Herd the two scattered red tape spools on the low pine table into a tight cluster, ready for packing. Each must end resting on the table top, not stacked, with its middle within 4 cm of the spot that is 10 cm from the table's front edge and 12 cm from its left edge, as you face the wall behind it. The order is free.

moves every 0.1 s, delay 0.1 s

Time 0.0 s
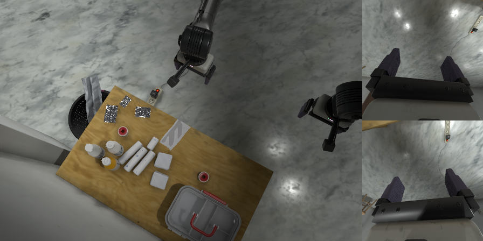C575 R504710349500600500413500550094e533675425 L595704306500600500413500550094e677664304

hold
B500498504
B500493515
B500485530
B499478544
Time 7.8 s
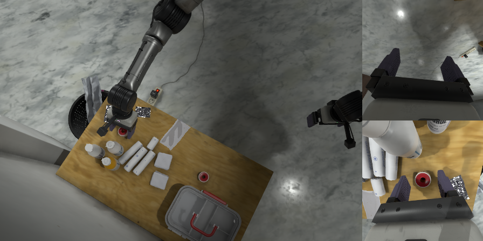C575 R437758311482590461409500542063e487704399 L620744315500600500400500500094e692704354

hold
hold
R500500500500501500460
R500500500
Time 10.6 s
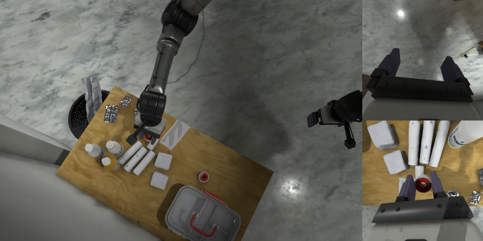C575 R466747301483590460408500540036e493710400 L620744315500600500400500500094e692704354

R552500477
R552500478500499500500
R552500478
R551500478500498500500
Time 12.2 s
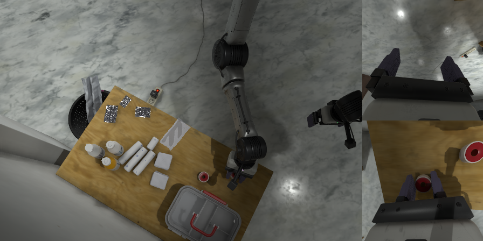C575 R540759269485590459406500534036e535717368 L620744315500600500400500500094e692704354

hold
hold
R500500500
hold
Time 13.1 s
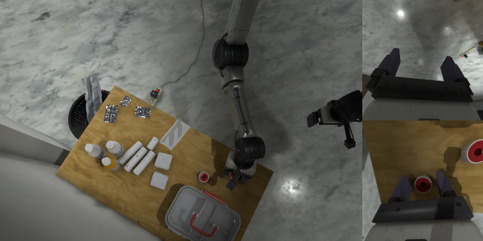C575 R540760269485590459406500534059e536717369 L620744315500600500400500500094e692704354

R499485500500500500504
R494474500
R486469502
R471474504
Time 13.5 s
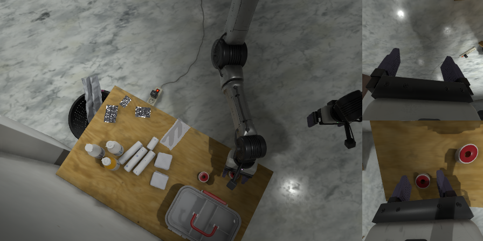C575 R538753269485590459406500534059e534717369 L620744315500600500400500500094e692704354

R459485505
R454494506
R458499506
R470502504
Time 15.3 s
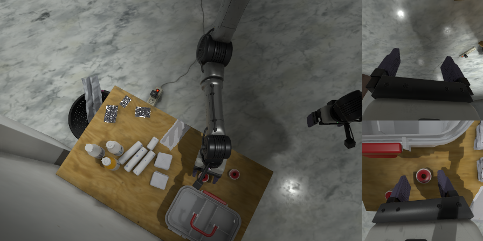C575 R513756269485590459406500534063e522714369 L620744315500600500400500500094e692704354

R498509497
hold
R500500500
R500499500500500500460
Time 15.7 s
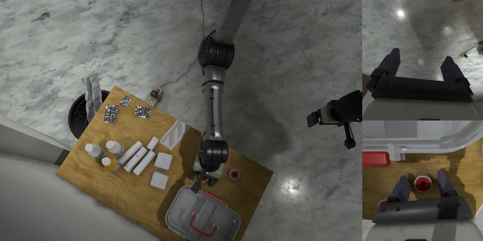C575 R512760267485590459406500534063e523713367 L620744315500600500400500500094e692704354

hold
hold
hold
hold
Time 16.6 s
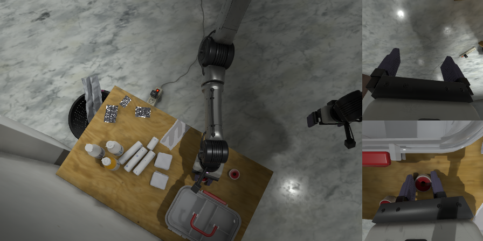C575 R512760267485590459406500534036e523713367 L620744315500600500400500500094e692704354

R502485507
R503481509
R503482509
R502489505
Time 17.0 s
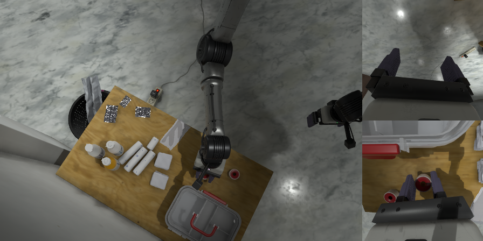C575 R513754270485590459406500534036e522714370 L620744315500600500400500500094e692704354

hold
R500500500
hold
R501500500
R506497501
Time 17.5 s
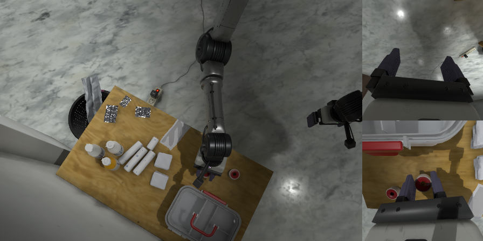C575 R513752271485590459406500534036e521714371 L620744315500600500400500500094e692704354

R515494500
R529495499
R540498496
R543499484
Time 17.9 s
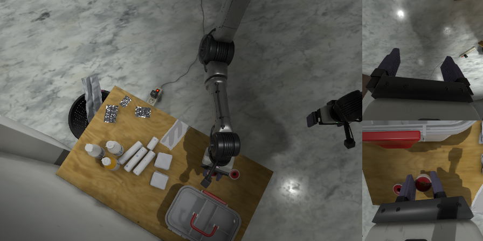C575 R521751270485590459406500534036e524715371 L620744315500600500400500500094e692704354

R539502472
R527512471
R515522479
R505524491
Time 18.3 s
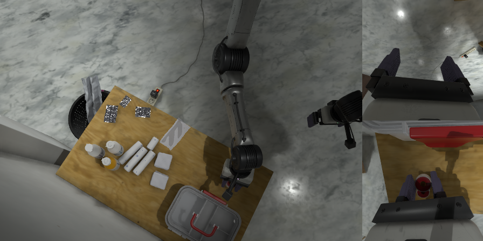C575 R536754260485590460406500534036e534712362 L620744314500600500400500500094e692704354

R502519499499500500523
R500511502
hold
R499500499
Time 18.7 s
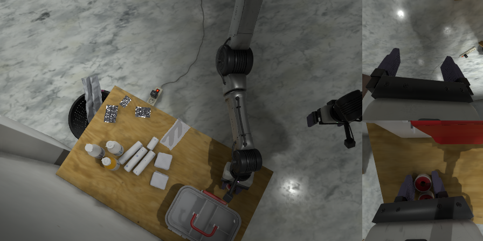C575 R537760259485590459406500534044e537711359 L620744315500600500400500500094e692704354

hold
hold
hold
hold
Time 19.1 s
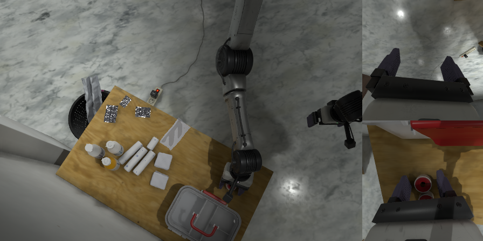C575 R536760259485590459406500534059e537711359 L620744315500600500400500500094e692704354

hold
R500491499
R500482501501500500500
R502469505504500499500
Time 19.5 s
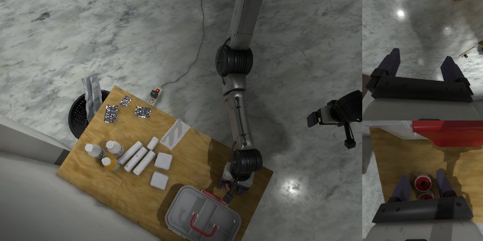C575 R536758259485590459406500534059e537711359 L620744315500600500400500500094e692704354

R506460512507500498500e493497500
R513458523511500496500e495499501
R519463533514500495500
R523472540515500494500
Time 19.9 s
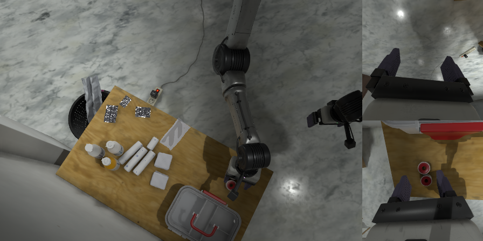C575 R540742266489595469406500534059e535711360 L620744315500600500400500500094e692703354

R524479541515500495500
R519486534511500497500
R512491523506500498500
R506495511503500499500
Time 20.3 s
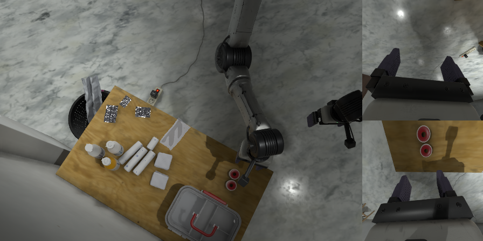C575 R548734280494599485406500534059e537714363 L620744315500600500400500500094e692704354

hold
hold
hold
hold
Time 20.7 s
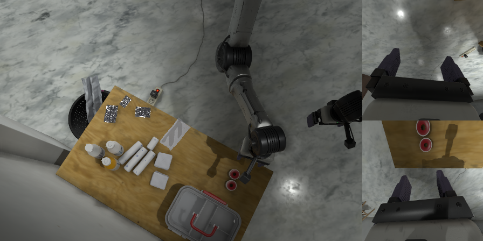C575 R549733282495599487406500534059e537714364 L620744315500600500400500500094e692704354

hold
hold
hold
hold
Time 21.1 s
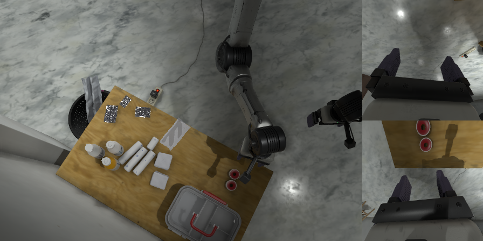C575 R549733282495599487406500534059e538714364 L620744315500600500400500500094e692704354

hold
hold
hold
hold
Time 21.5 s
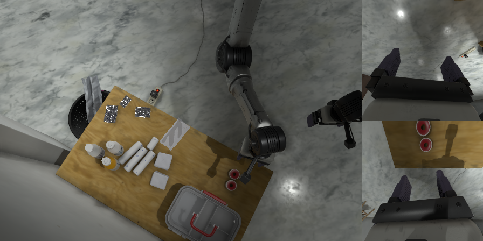C575 R549733282495599487406500534059e538714364 L620744315500600500400500500094e692704354

done
